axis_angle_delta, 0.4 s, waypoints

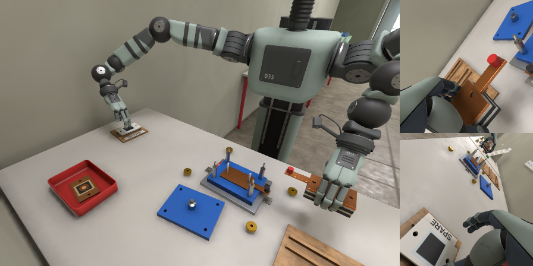R 449 -498 846, 1 2 -100, 27 96 2, 66, tips 13 0 105, 20 78 105, 5 79 105, -8 34 55. L 444 210 887, 0 1 -100, -100 9 1, 50, tips 12 -8 104, 17 -71 105, 4 -70 105, -10 -70 102. Base. Camera 853 128 1239, -71 -45 -54, -55 84 2

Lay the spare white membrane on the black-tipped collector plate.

right position: -2.2 -1.1 -0.1; rotation: 0.00 0.02 1.00 6.6; thumb: 0.0 0.0 0.0; index: 0.0 0.0 0.0; middle: 0.0 0.0 0.0; ring: 0.0 0.0 0.0
left position: 0.0 0.0 0.2; rotation: -0.99 -0.10 -0.02 0.1; gripper: 3.6; thumb: 0.0 -2.4 -0.4; index: 0.1 1.4 -0.2; middle: 0.0 0.9 -0.2; ring: 0.0 0.4 0.0
base: 0.0 0.0 0.0
